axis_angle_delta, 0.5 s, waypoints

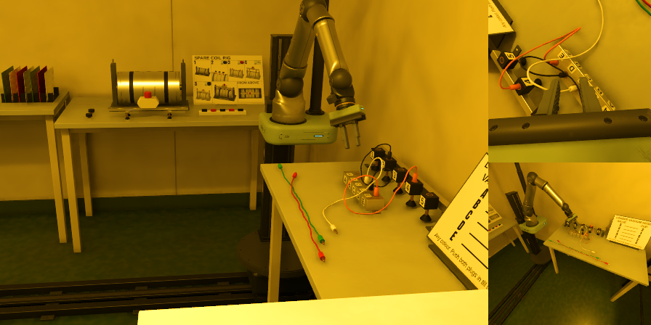R 638 89 1002, 53 9 -84, -53 -74 -42, 28. Base. Camera 2217 -485 1545, -93 12 -35, 12 99 2

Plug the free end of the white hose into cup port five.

position: 7.4 -4.8 -0.5; rotation: 0.48 0.12 -0.87 55.2
base: 0.0 0.0 0.0
